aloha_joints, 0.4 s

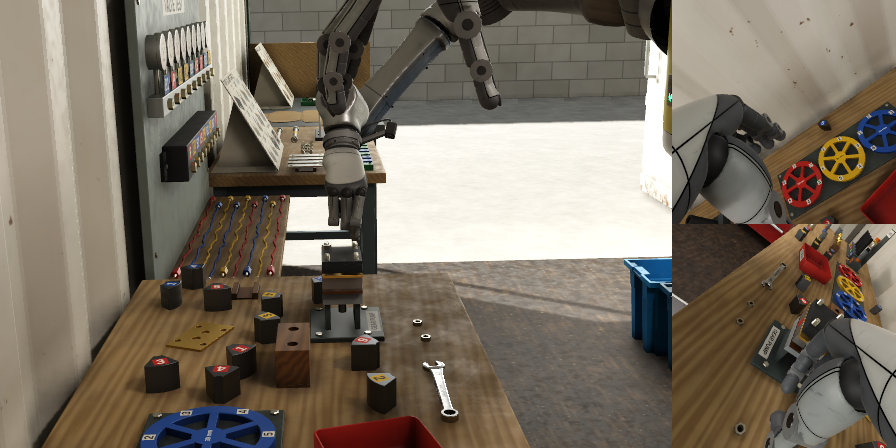R joints 68 79 -108 88 -28 46 71, 525 -378 949, -1 -1 -100, 2 100 -1, 9, tips 17 32 122, 18 69 124, 7 46 80, -11 43 71. L joints 86 102 -67 122 -92 67 -136, 498 341 1266, 0 0 -100, -100 0 0, 104, tips 9 10 133, 25 -112 135, 6 -113 135, -11 -113 131. Torso joints 833. Base. Camera 571 1071 1349, -1 -97 -25, -100 2 -2
[1.494, 1.789, -1.178, 2.125, -1.605, 1.166, -2.367, 1.00, 0.009, 0.010, 0.133, 0.025, -0.112, 0.135, 0.006, -0.113, 0.135, -0.011, -0.113, 0.131, 1.188, 1.388, -1.889, 1.529, -0.492, 0.800, 1.234, 0.09, 0.017, 0.032, 0.122, 0.018, 0.069, 0.124, 0.007, 0.046, 0.080, -0.011, 0.043, 0.071, 0.833, 0.000, 0.000, 0.000]

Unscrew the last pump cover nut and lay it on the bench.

[1.498, 1.785, -1.175, 2.117, -1.601, 1.173, -2.373, 1.00, 0.009, 0.010, 0.133, 0.025, -0.112, 0.135, 0.006, -0.113, 0.135, -0.011, -0.113, 0.131, 1.570, 1.456, -2.346, 1.926, -0.474, -0.007, 2.044, 0.09, 0.016, 0.032, 0.122, 0.018, 0.069, 0.124, 0.007, 0.047, 0.080, -0.011, 0.043, 0.071, 0.830, 0.000, 0.000, 0.000]
